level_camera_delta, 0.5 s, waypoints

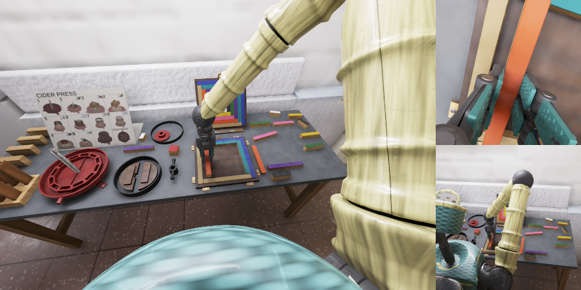R -52 573 462, 0 100 -1, 99 0 13, 21. Base. Camera 1347, 0 73 68, 100 0 0

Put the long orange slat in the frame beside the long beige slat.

R500508500500500500492 B500500500
